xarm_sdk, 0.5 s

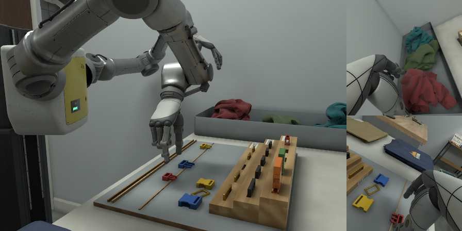R 467 -268 86, 13 -9 -99, -43 -90 2, 39, tips 12 13 134, 16 89 136, 6 47 80, -11 43 71. L 591 325 294, 0 0 -100, -100 0 0, 104, tips 9 10 133, 25 -112 135, 6 -113 135, -11 -113 131. Base. Camera 490 -987 329, -3 98 -19, 100 3 0
right.set_servo_cartesian([467.4, -267.8, 85.8, 178.7, -8.9, -25.0])
right.set_gripper_position(322)
right.move_thumb(12.4, 12.6, 133.8)
right.move_index(16.1, 89.1, 135.5)
right.move_middle(6.5, 47.1, 80.2)
right.move_ring(-11.0, 43.3, 71.1)
left.set_servo_cartesian([591.3, 325.5, 293.8, 179.9, -0.1, -90.0])
left.set_gripper_position(850)
left.move_thumb(8.8, 9.9, 133.1)
left.move_index(24.9, -112.5, 134.8)
left.move_middle(6.5, -112.6, 135.3)
left.move_ring(-11.4, -113.3, 131.3)
base.move(0.0, 0.0, 0.0)

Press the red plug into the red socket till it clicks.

right.set_servo_cartesian([449.1, -262.1, 54.4, 178.7, -0.4, -25.7])
right.set_gripper_position(325)
right.move_thumb(12.1, 12.1, 134.0)
right.move_index(16.6, 89.3, 135.6)
right.move_middle(6.5, 47.1, 80.3)
right.move_ring(-11.0, 43.9, 70.7)
left.set_servo_cartesian([591.2, 325.3, 293.7, 179.9, 0.0, -90.0])
